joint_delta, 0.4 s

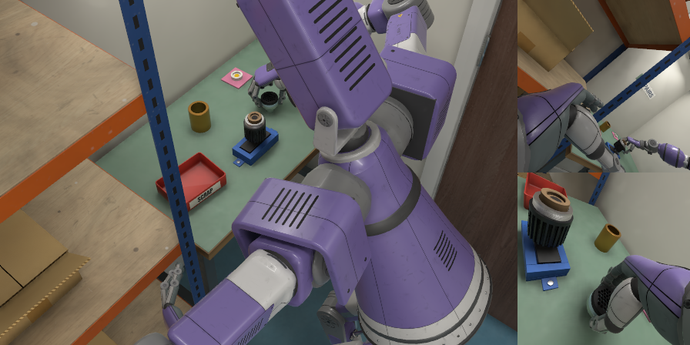R joints 113 78 -121 88 123 -25 -48, 472 -412 37, 0 0 -100, 85 53 0, 42, tips 15 16 125, 24 73 125, 7 73 125, -10 43 56. L joints 8 113 -66 128 50 76 77, 230 243 230, 4 -100 -3, -100 -4 -8, 96, tips 15 12 123, 21 -106 124, 4 -106 125, -13 -107 122. Torso joints 443. Base. Camera -139 626 1170, 34 -54 -77, -86 -50 -3

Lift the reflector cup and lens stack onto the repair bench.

R499500500499501500499498t500500500i500501500m500501500r500500500 B500500500
